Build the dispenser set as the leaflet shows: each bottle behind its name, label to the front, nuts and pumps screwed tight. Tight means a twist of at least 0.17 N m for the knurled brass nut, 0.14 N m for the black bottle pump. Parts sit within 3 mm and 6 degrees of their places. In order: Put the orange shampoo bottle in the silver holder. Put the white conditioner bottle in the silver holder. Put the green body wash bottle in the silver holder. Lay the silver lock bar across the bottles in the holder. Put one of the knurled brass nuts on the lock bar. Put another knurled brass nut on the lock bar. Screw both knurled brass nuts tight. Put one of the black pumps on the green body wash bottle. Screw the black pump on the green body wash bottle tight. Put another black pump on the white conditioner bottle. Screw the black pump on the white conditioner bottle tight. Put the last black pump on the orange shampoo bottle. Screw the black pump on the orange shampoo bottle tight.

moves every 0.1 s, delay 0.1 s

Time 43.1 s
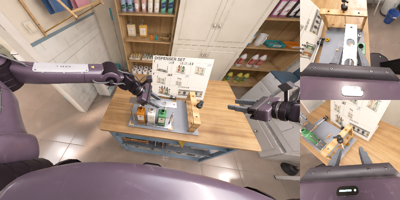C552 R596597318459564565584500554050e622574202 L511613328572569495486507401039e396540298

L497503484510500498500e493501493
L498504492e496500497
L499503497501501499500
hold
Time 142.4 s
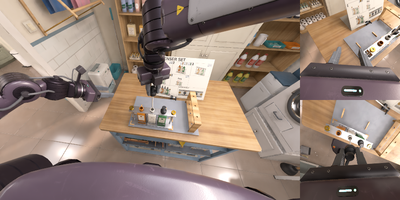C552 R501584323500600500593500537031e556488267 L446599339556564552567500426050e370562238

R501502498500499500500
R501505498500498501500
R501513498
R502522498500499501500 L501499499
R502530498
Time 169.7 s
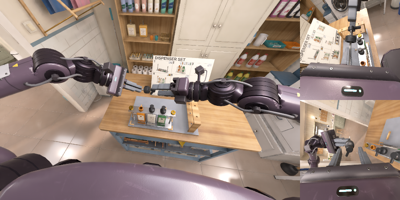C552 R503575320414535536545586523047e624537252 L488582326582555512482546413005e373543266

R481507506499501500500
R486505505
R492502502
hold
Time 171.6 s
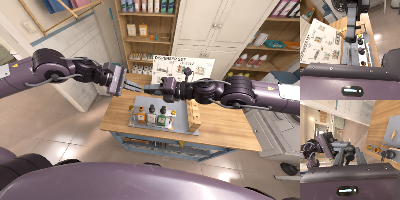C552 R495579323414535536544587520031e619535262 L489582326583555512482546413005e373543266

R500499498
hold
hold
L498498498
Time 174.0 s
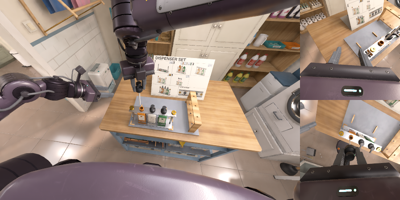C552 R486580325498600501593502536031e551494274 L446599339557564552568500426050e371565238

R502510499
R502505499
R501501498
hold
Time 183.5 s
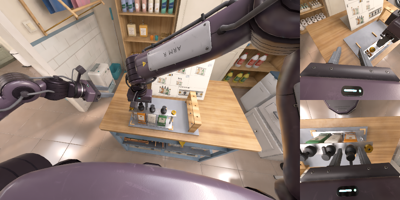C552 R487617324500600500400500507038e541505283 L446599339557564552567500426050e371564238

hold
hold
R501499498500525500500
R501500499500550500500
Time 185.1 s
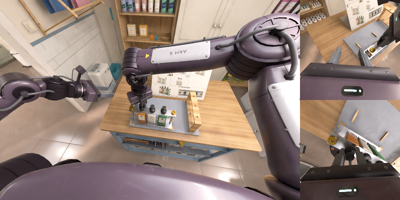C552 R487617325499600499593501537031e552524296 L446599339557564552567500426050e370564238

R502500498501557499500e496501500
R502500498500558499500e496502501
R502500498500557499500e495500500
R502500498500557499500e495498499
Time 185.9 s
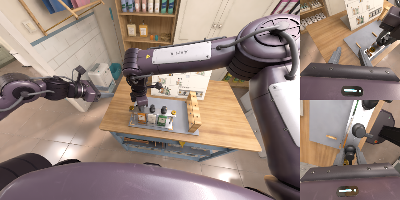C552 R487617325500600500518500402031e553524296 L446599339557564552567500426050e371564238

R502500497500558500500e497503501
R502500497500557500500e497502500
R501500498500557500500e497501500
R501500498500553500531
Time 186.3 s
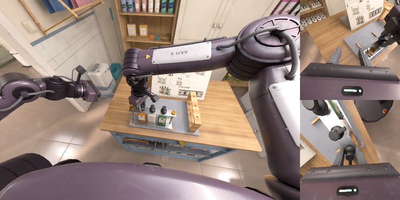C552 R487617324500600500435500424031e553525296 L446599339557564552567500426050e371564238

R502500498500532500500
R502500498500511500500
hold
hold
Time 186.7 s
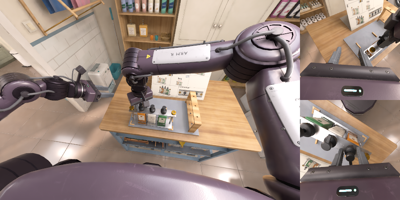C552 R487618324500600500410500456045e554527297 L446599339557564552567500426050e370564238

hold
R500499499500496500500
R500499500500477500500e494490496
R500498500500456500500
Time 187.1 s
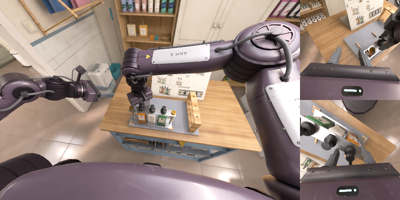C552 R487618324500600500414500449062e553527297 L446599339557564552567500426050e370564238

R501498499500447500500
R501499499500446500500
R501499499500446500500e491486493
R501499499500446500500
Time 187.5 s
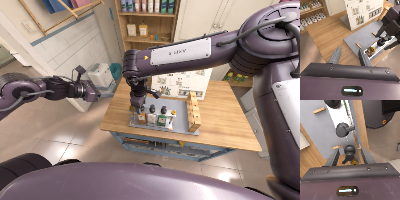C552 R487617325500600500477500403062e551521295 L446599339557564552567500426050e370564238

R501499499500446500500e490485491
R501499499500447500500
R501499498500447500500
R501500498500446500500e488487490
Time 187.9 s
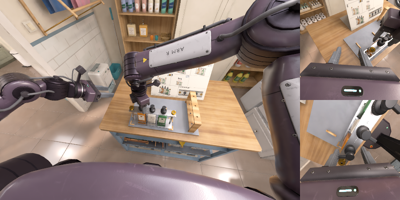C552 R487617325500600500557500418062e547514291 L446599339557564552567500426050e370564238

R501499499500446500500e491492493
R501499499500446500500e497500500
R501499499500446500500e499502502
R502499499500446500500e498501500
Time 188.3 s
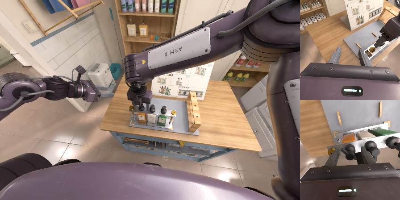C552 R487618325500600500599500487062e545510288 L446599339557564552567500426050e371565238

R501500499500446500500e498502500
R501499499500446500500e498502501
R501499499500446500500e498501501
R501499499500446500500e498501500
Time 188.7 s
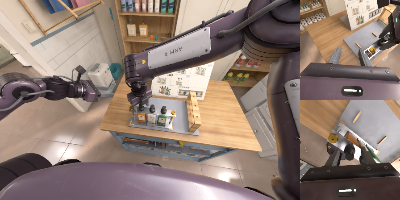C552 R487617325500600500576500565062e545510288 L446599339557564552567500426050e370564238

R501499498499446500500e497500499
R501499498499446500500e498502501
R501500499500447500500e499502501
R501500499500447500500e498502501
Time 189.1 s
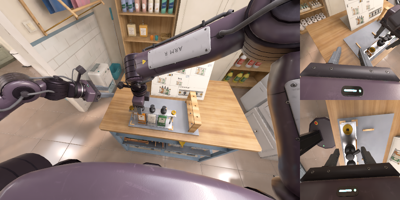C552 R487617325500600500502500600062e544510288 L446599339557564552567500426050e370564238

R501499499500446500500e498501500
R501499499500446500500e499502501
R501499499500446500500e497500500
R501499499500446500463
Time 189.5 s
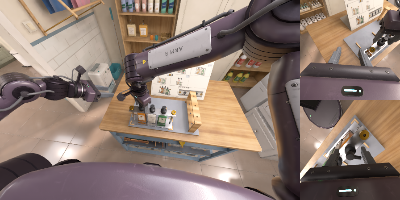C552 R487617325500600500427500569062e545510288 L446599339557564552567500426050e370564238

R501500498500446500500
R501499498500450500500
R501499498500469500500
R501499499500490500500
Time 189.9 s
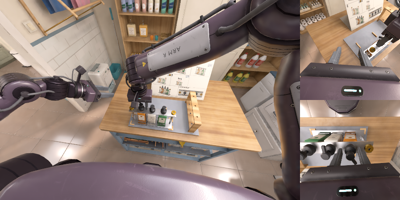C552 R487617325500600500400500499036e541506284 L446599339557564552567500426050e371564238

hold
hold
hold
hold
R501500499500524500500
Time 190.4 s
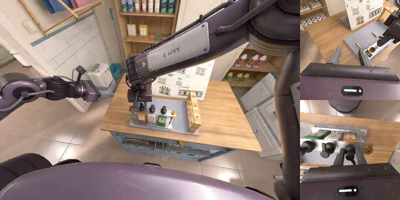C552 R487617325500600500400500496031e540505284 L446599339557564552567500426050e370564238

R501500499500549500500
R501500499500556500500
R501500499500556500500
R501500499501557500500
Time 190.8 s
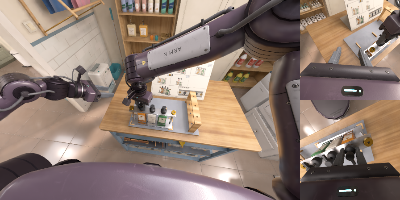C552 R487618325500600500415500552031e544509287 L446599339557564552567500426050e370564238

R502500498501557500500
R501500498501556500500
R501500499500556500500
R501500499500556501500
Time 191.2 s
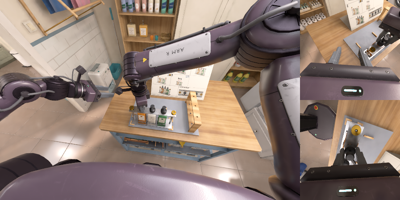C552 R487618325501600500485500599031e548516292 L446599339557564552567500426050e371564238

R501500499501557500500
R502500499501557500500
R502500499501556500500e502512505
R502500499501556500500e498505502
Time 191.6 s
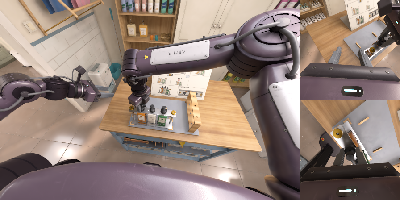C552 R487618325500600499567501574031e552524296 L446599339557564552567500426050e370564238

R502500499501557499500e496501500
R501500498500557499500e495501500
R501500498500556499500e495501500
R502500498500555499500e496501500
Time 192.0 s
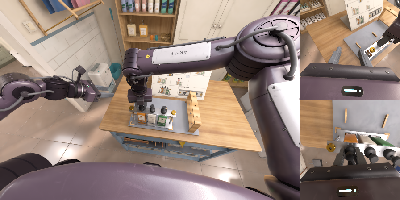C552 R487618325499600500600501496031e553525297 L446599339557564552567500426050e371564238

R502500499500552499500e496501500
R502500499500532499500
R502500498500512499504
hold
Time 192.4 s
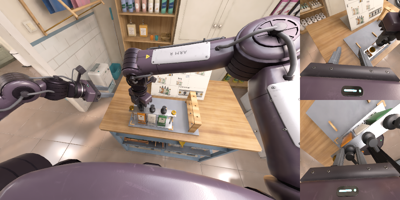C552 R487618325500600500575500434031e553525297 L446599339557564552567500426050e371564238

hold
R501500498500500500504
hold
hold
R501500499500501500513
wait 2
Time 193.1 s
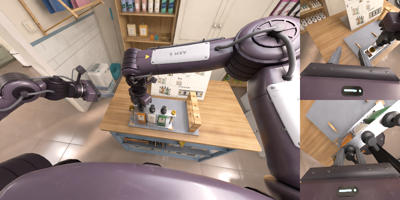C552 R487618325500600500573500432031e552525297 L446599339557564552567500426050e370564238

hold
hold
R501499498
R501496498
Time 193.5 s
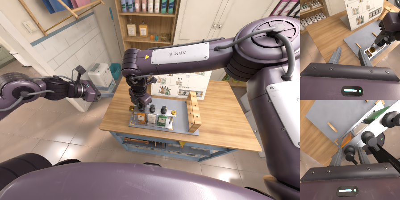C552 R487618325500600500573500432044e552525297 L446599339557564552567500426050e370564238

R501492498
R502484499e498487495
R503474499500499501500e499477490
R510470498502496501500e509476489
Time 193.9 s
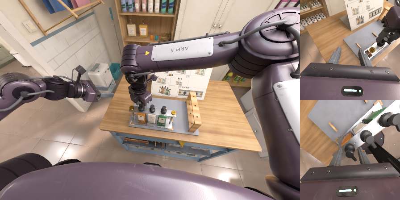C552 R487613325500600500573500432044e553522295 L446599339557564552567500426050e370564237

R520471497504493502500
R532475496506489504536
R543479496508486504500
R548481496510484504500
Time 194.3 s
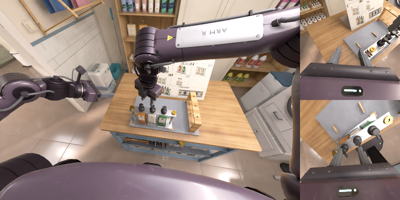C552 R498601324495600507581508443044e565513290 L447599339557564552567500426050e371564238

R549482496511483504500e558491471
R549484496511483503500
R549488495511483502500
R550493495512484501500
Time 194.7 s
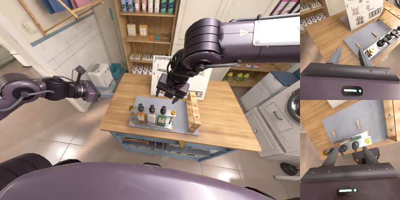C552 R519594323486597522592521468079e591509277 L446599339557564552567500426050e370565238

R551497496512484501500
R552499496513484501500e549526450
R552499495513485500500
R551499495513485499500
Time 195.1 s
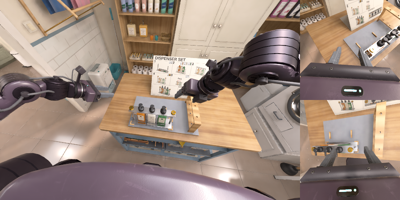C552 R541592322477590536596526497080e616518257 L446599339557564552567500426050e370565238

R551500495514485498500
R551501495515485497500
R551503496514486496500
R551505496514487496500
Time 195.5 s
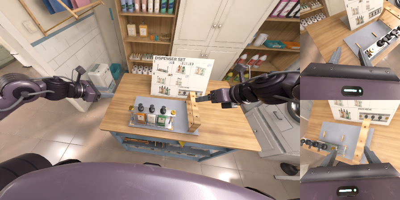C552 R564593320469582549595521524080e629541231 L446599339557564552567500426050e370565238

R551506496515487495500e493556453
R549507495515487495500e488549460 Le500501503
R545506496515488497500e486536468
R538506496512491498500e488524476
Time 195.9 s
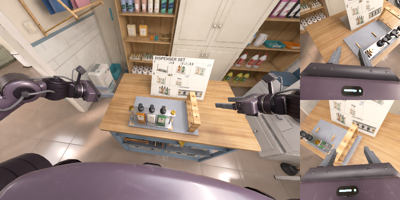C552 R586595319463571560589507546080e627565210 L446599339557564552567500426050e369564238

R525502497509494498500e492512487
R513501498505496499500e496506494
R505500499
hold
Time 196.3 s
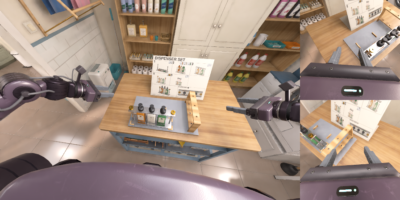C552 R596597319459564564584500554080e623572202 L446599339557564552567500426050e369565238

hold
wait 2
R499500499
R498499499
R497499499
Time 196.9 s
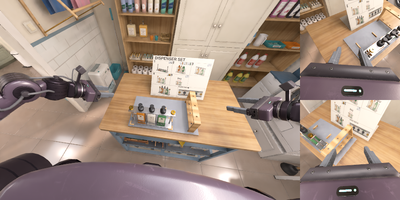C552 R596597319459564564584500554080e623573202 L446599339557564552567500426050e370565238

hold
hold
hold
hold
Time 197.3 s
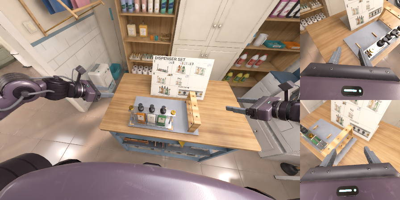C552 R596597319459564564584500554080e623572202 L446599339557564552567500426050e370565238

hold
hold
hold
hold
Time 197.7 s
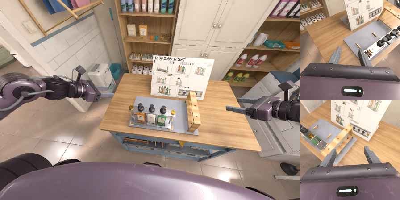C552 R596597319459564564584500554080e623572202 L446599339557564552567500426050e370565238

hold
hold
hold
hold
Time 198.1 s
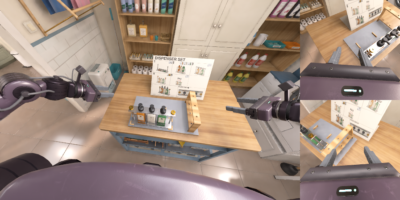C552 R596597319459564564584500554080e623572202 L446599339557564552567500426050e370565238

done
